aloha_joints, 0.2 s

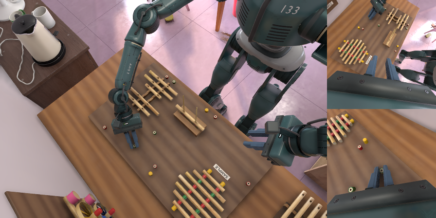R joints 77 22 -105 47 -43 36 -62, 668 -98 860, 35 60 -72, 86 -50 0, 12. L joints 91 70 -74 113 -66 74 -29, 431 213 1115, 17 -55 -82, -95 -30 0, 25. Torso joints 422. Base. Camera 679 217 1721, -21 -36 -91, -72 68 -10
[1.581, 1.223, -1.291, 1.974, -1.159, 1.292, -0.500, 0.23, 1.342, 0.377, -1.838, 0.813, -0.755, 0.624, -1.081, 0.11, 0.422, 0.000, 0.000, 0.000]

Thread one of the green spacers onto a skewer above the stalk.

[1.581, 1.223, -1.291, 1.975, -1.159, 1.291, -0.500, 0.23, 1.380, 0.418, -1.862, 0.893, -0.771, 0.607, -1.032, 0.00, 0.422, 0.000, 0.000, 0.000]
